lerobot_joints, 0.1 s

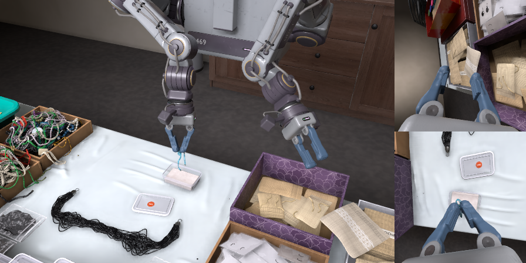R joints 116 -1 58 98 51 -4 169, 399 8 131, 29 10 -95, 35 -94 0, 1. L joints 135 4 20 131 69 20 159, 389 334 201, 53 66 -53, -33 -42 -85, 36. Torso joints 412. Base. Camera 1078 405 714, -74 -38 -56, -45 89 -1
{"right_j1.pos": 115.9, "right_j2.pos": -1.3, "right_j3.pos": 58.1, "right_j4.pos": 97.9, "right_j5.pos": 51.1, "right_j6.pos": -4.0, "right_j7.pos": 169.2, "right_grip.pos": 2, "left_j1.pos": 134.8, "left_j2.pos": 3.6, "left_j3.pos": 20.0, "left_j4.pos": 130.9, "left_j5.pos": 68.9, "left_j6.pos": 20.4, "left_j7.pos": 158.5, "left_grip.pos": 50, "t1.pos": 412.4, "forward.pos": 0.0, "left.pos": 0.0, "turn_left.pos": 0.0}

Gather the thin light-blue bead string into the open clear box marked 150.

{"right_j1.pos": 113.7, "right_j2.pos": -2.0, "right_j3.pos": 56.8, "right_j4.pos": 97.2, "right_j5.pos": 50.0, "right_j6.pos": -2.0, "right_j7.pos": 168.9, "right_grip.pos": 0, "left_j1.pos": 131.3, "left_j2.pos": 2.9, "left_j3.pos": 18.9, "left_j4.pos": 129.4, "left_j5.pos": 68.9, "left_j6.pos": 22.2, "left_j7.pos": 160.1, "left_grip.pos": 50, "t1.pos": 412.4, "forward.pos": -0.1, "left.pos": 0.0, "turn_left.pos": 0.0}
